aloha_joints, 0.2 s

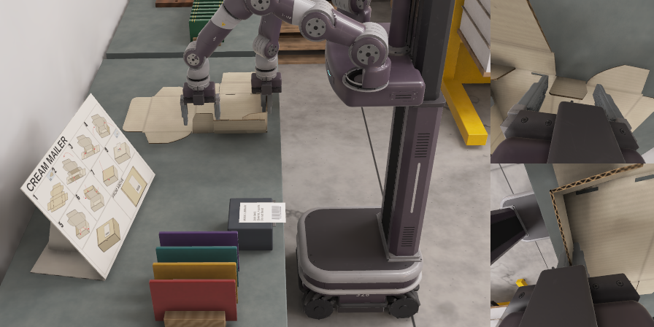R joints -36 33 29 102 -1 15 -53, 343 15 31, 0 0 -100, 100 -1 0, 7. L joints -9 64 -11 86 0 40 99, 547 115 56, -1 0 -100, 100 0 -1, 89. Torso joints 708. Base. Camera 357 1808 1103, 3 -81 -58, -100 -1 -3
[-0.154, 1.124, -0.185, 1.507, -0.005, 0.700, 1.733, 0.95, -0.629, 0.577, 0.513, 1.786, -0.010, 0.267, -0.926, 0.08, 0.708, 0.000, 0.000, 0.000]

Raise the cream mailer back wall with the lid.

[-0.153, 1.127, -0.186, 1.502, -0.005, 0.705, 1.732, 0.96, -0.628, 0.584, 0.512, 1.781, -0.002, 0.273, -0.933, 0.00, 0.708, 0.000, 0.000, 0.000]
